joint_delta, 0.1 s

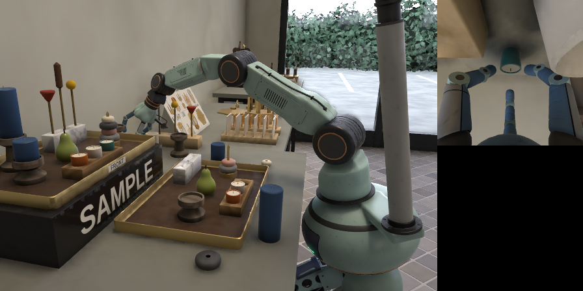R joints 41 46 54 30 41 -98, 620 -466 51, 54 -18 -82, 66 70 28, 56, tips 0 -36 147, 32 18 147, -31 18 147. Torso joints 110. Base. Camera 391 941 428, -8 -95 -29, -100 8 1

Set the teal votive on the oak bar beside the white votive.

R498506509507485492500t500500500i500500500m500500500
